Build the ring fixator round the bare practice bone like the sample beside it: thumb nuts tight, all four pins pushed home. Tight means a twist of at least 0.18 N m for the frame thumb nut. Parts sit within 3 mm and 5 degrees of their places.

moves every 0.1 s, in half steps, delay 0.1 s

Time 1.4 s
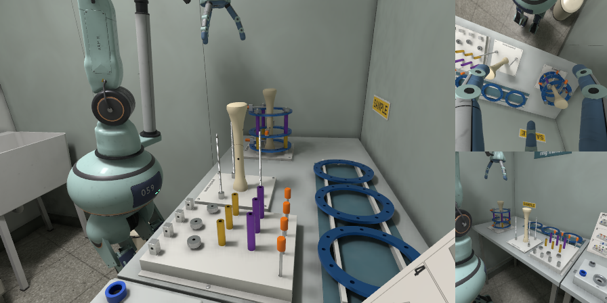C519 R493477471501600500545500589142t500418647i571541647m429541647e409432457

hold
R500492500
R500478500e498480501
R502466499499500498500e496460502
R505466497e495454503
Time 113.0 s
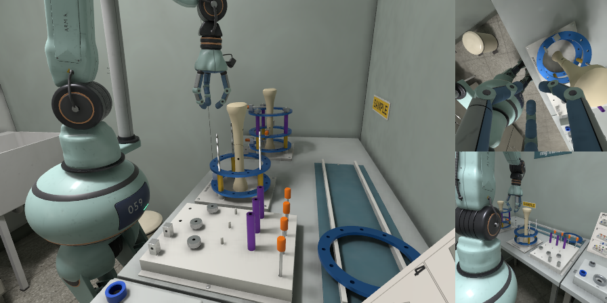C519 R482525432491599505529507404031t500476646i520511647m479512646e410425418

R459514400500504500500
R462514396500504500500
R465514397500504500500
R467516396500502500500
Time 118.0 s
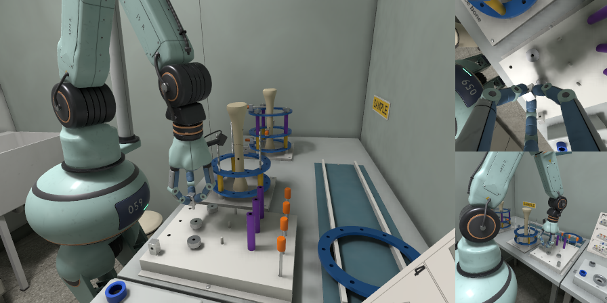C519 R479566379494599511522512403013t500484646i510506644m487508645e439435400

R573470561502498499500
R565472567
R556476571t500510495
R539482568
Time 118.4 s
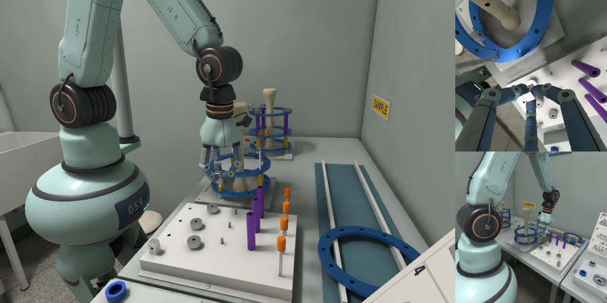C519 R494559393493599512522513403012t500484646i510505644m487508645e442435407

R523486558
R513490541
R507494523m508490494
R503498512t500507497i499498499m505493497
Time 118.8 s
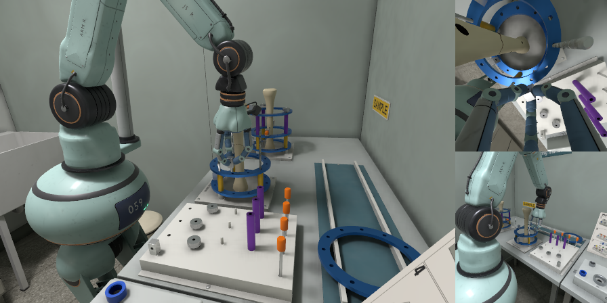C519 R499557404494599512522513403012t500484645i510505644m487508645e442434410

hold
hold
hold
hold
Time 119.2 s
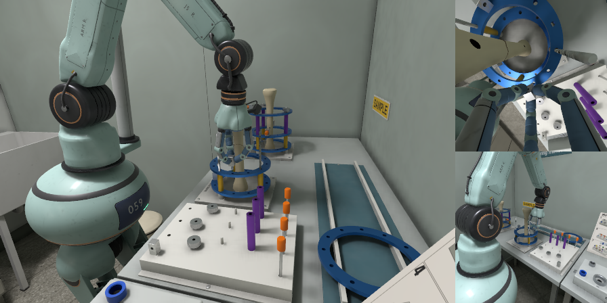C519 R499557405494599512522513403013t500484646i511506645m486508646e442434410

R502502499499498503500
R504506498496496506500
R504510498494496507500
R502512499
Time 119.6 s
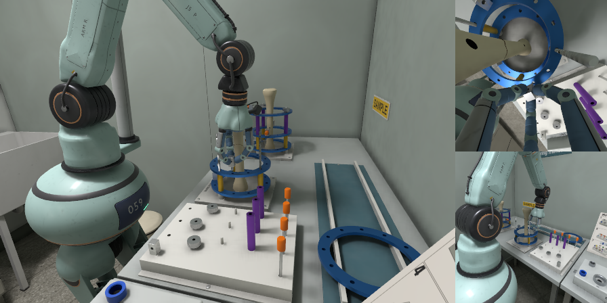C519 R499558405491599510524512404013t500484646i511506645m486508646e445435410

R501510502498500501500
R500510500
R500512500m505492496
R500512500
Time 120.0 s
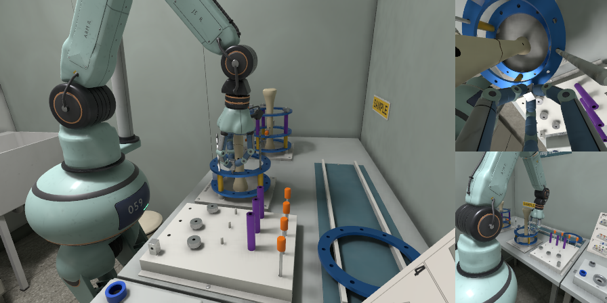C519 R500560405490599509524511404013t500484646i511506645m486508646e446436410

R500510500
R500510500
R500510500
Ri499498500m506492496
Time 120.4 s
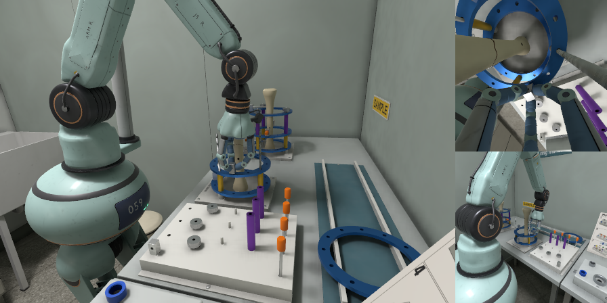C519 R500562405490599509524511404013t500484646i511505645m486507646e448437410

R500502500
Rt500509496i498498499m507492495
Rt500510495i496497497m508491494
Rt500507497i496498498m506493496
Rt500502499i499500500m502498499
Rt500498500i502501500m499501500
Rt500496500i504502500m497502500
Rt500495500i507504500m495502500
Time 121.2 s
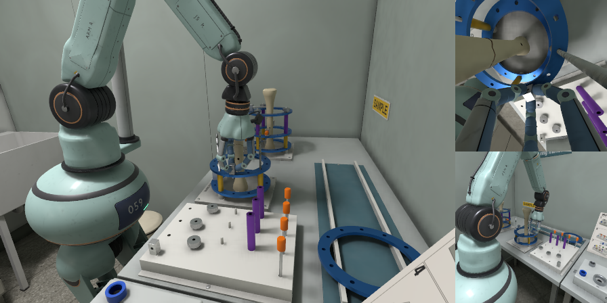C519 R500563405490599509524511404016t500482646i512505645m485508646e448437410

Rt500493501i508505502m494503501
Rt500496501i506505502m496503501
hold
R500496500
